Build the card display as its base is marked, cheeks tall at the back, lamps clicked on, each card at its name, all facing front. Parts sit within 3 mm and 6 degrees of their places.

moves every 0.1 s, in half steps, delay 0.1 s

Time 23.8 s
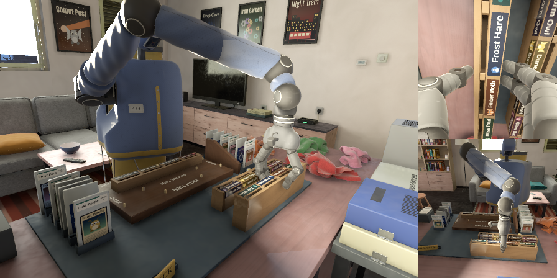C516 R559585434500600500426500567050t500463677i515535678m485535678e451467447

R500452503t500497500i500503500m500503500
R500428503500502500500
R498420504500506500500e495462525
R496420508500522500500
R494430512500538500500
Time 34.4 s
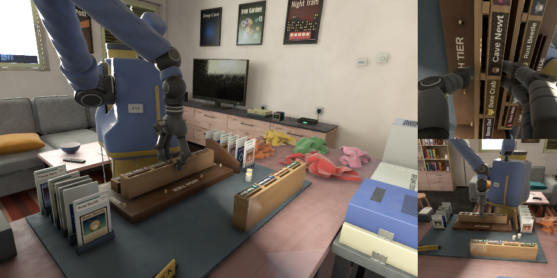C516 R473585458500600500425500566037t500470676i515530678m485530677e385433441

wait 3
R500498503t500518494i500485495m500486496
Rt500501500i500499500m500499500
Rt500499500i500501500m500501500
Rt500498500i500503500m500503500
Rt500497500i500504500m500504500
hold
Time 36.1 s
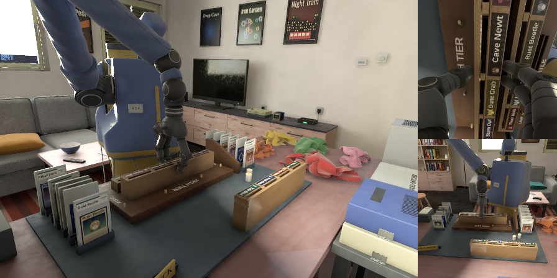C516 R474586457500600500425500566049t500463676i515535678m485535678e386433441

hold
R501476504e490488510
R501454504t500503500i500496500m500497500e479476522
R502430506500498500500t500511500i500489500m500489500e470466530
R508420509500492500500t500508498i500494499m500494499e468464534
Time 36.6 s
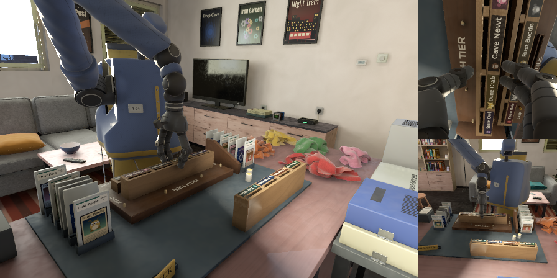C516 R474578458500600500425500566043t500467676i515532678m485532678e382429445

R522416524500478500500t500501500i500498500m500499500e484462541
R537424542500462500500t500503500i500496500m500496500e508464548
R554446564501446502500t500512497i500490498m500490498e539468548
R567468580501432502500t500501501i500498501m500498501e562476545
R574482584500424500500t500504499i500496499m500496499e574482543
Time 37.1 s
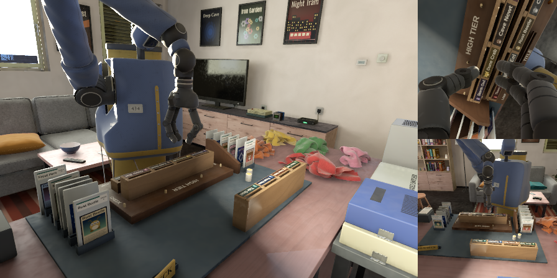C516 R484562470499600499406499533022t500478674i515522677m485523677e387419458

R574484584502422499500t500514495i500488496m500488496e571482546
R572484586502424499500t500504499i500496499m500497499e569484550
R572484586502424499500t500495503i500504502m500503502e567486551
R572482589502424499500t500489504e567488554
R572482586502424499500i500506502e564488556
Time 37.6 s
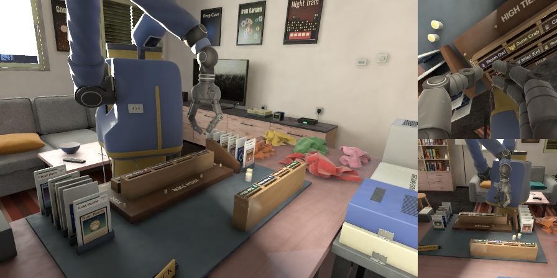C516 R505557494499600499409499458025t500475676i515523678m485523678e406414473

R568490581502428499500e561494553
R561502572502436499500e559500547
R546530553502454499500e560512526
R528554534502470499500e556522506
R514558517502484499500
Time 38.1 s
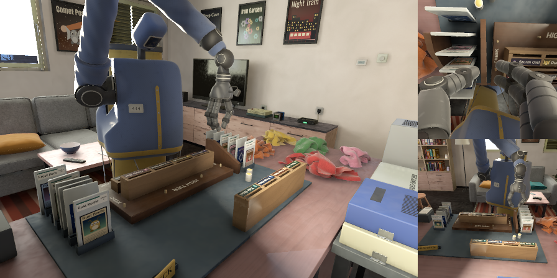C516 R517563508499600499435499424027t500474676i515524678m485524678e423415484

R505542506
R500520503
hold
hold
hold
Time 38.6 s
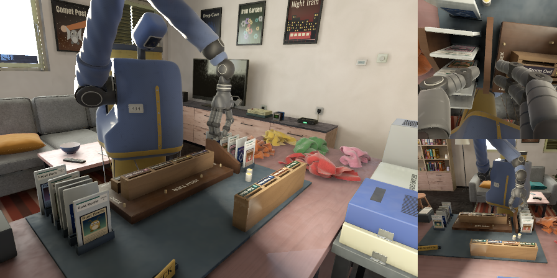C516 R517569508500600500437500423027t500474676i515524678m485524678e426417483

R501516502499500498500
R502536499
R500544500
R501540502
R500538503e525516495
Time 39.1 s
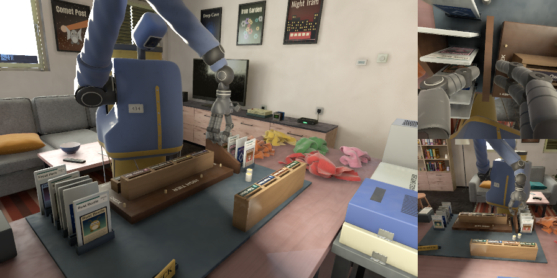C516 R517577508500600500437500422027t500474676i515524678m485524678e431421480

R501536502t500503500i500495500m500496500
R500532500t500511500i500489500m500490500
R501526502t500508498i500493498m500493498
R498514501t500501501i500497500m500497500
R500504503t500503499i500496499m500497499
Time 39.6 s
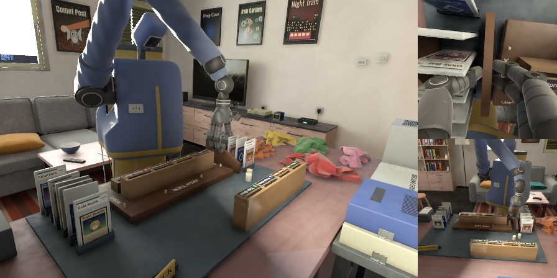C516 R517584508500600500437500423015t500480676i515517678m485518678e436425479

Rt500516494i500486496m500487496
Rt500529485i500477490m500477490
Rt500533482i500473487m500474488
R498498501
Rm500474488
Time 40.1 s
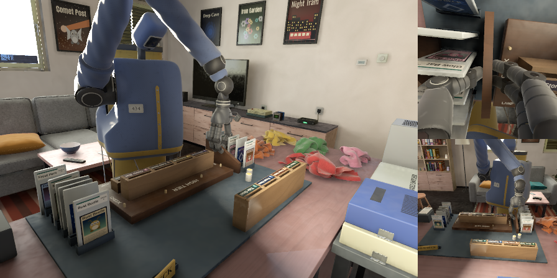C516 R517585508501600500437500423009t500483675i515515678m485515677e436425479

hold
Ri500473487
R498498501
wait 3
R498488501
R496474501
R494450499
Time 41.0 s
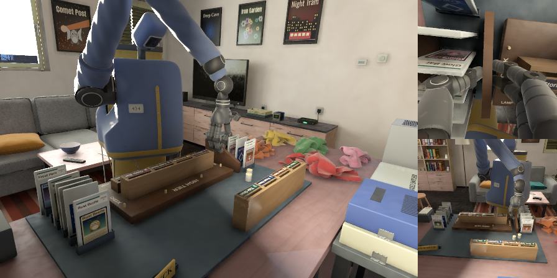C516 R517582508501600500437500423009t500483675i515515678m485515677e434424479

R493428498500504500500e455466511
R487404487500516500500e434458510
R476392473500530500500
R458408452498548501500
R444438434498564501500
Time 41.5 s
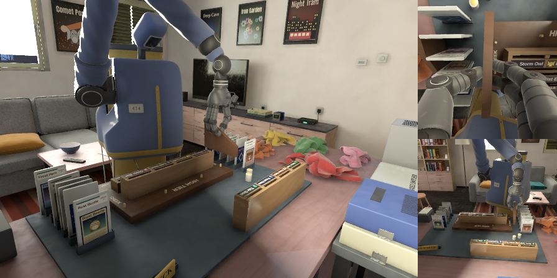C516 R510559500501600499419500442009t500483675i515515678m485515677e416414479

R437468425501574502500e424500451
R435486424501578502500e429506447
R435494424500578503500e433510449
R437494425500578503500e434514450
R437492425498578501500e432514455
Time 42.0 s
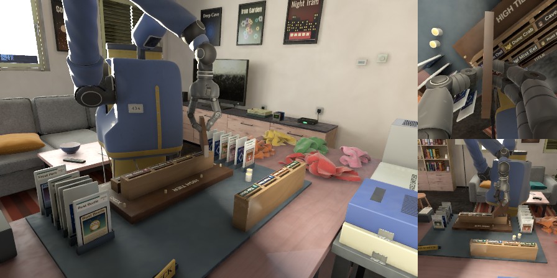C516 R495556482500600500400500501009t500483675i515515678m485515677e395415466

R435492424498578501500e431516456
R435494424500576503500e430518459
R437494422500576503500e431518463
R438492424500578503500e431520466
R437492425500578503500e430520467
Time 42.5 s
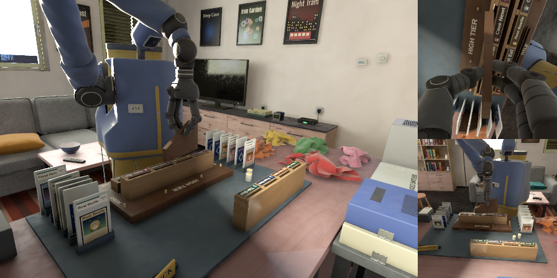C516 R476554459499600501429499571009t500483675i515515678m485515677e375420455

R435492424500578503500e428522468
R435492424498578501500e428522471
R438492424498576501500e429524475
R437492422498576501500e428526478
R435492424501578502500e428530478
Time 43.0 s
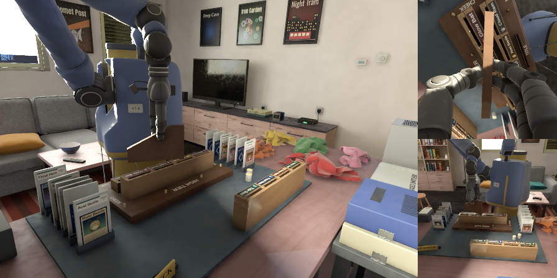C516 R461553440500600502485498599009t500483675i515515678m485515677e355426448

R435490424501578502500e423550459
R437492425498578501500e424556456
R438498424498576501500e434548469
R444518434498568501500e447542476
R455544444498556501500e460546470
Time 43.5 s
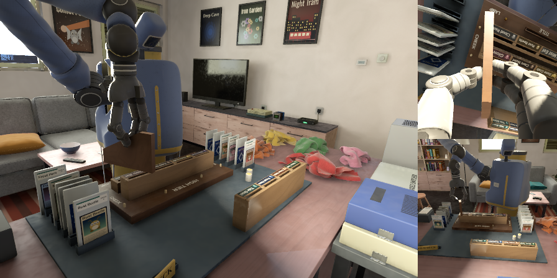C516 R444554420503600503551496586009t500483675i515515678m485515677e336438440

R470570463498538501500e481548464
R484582480500522500500e494548461
R495568497e497554458
R500544503498502501500e493556459
R500520503
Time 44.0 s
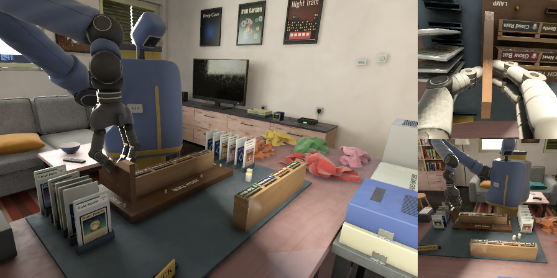C516 R439572414502600502567497575009t500483675i515515678m485515677e333451430

R501504502
hold
hold
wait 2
R503496503
hold
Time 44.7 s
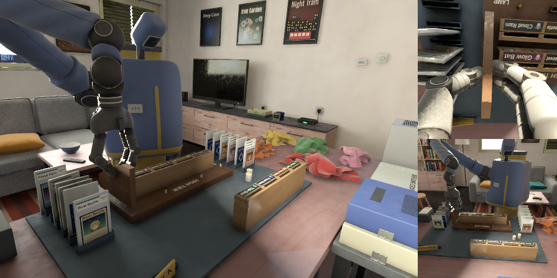C516 R439572414502600502566497575009t500483675i515515678m485515677e334452429

R503496503
hold
Rt500530484i500472486m500474487
hold
R501498502
R501504502500500497500
R500508503
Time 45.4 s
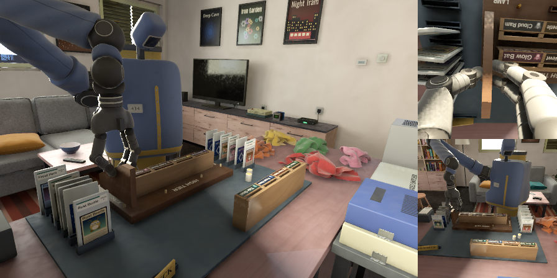C516 R440573414503600502566496575009t500483675i515515678m485515677e333453429

R500508503
R500508503
R501508502
R500508503
R503508503
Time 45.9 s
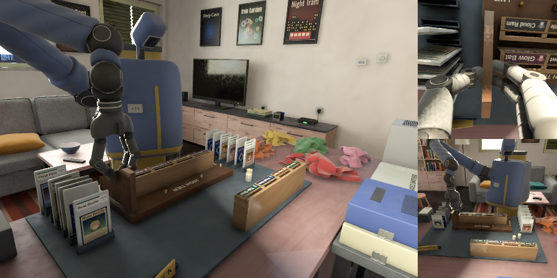C516 R439576414503600502566496575009t500483675i515515677m485515677e333455428

R503510503
R501508502
hold
R501496502
hold
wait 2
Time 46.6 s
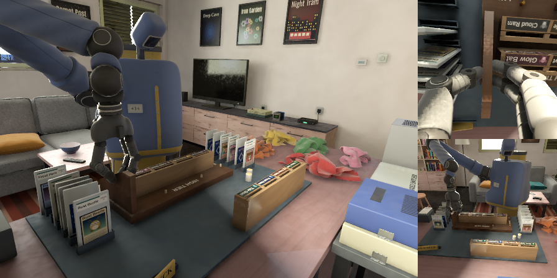C516 R439577414504600502566496575010t500483675i515515678m485515677e333456427

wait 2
R503498503t500521491i500481492m500482493
Rt500505498i500495498m500496498
Rt500499500i500501500m500501500
R501498502t500498500i500502500m500502500
Rt500497500i500503500m500503500
Rt500497500i500503500m500503500
hold
Rt500499500i500503500m500503500
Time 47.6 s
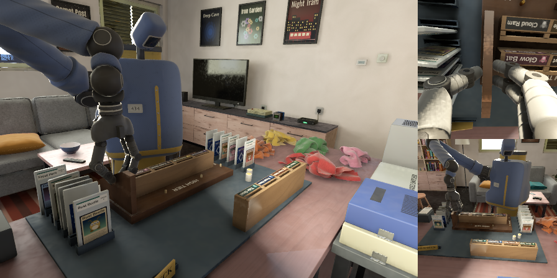C516 R439577414504600502566496575018t500478676i515519678m485519678e333456427

Rt500499500i500503500
Rm500502500
Rt500498501
R500496500
hold
hold
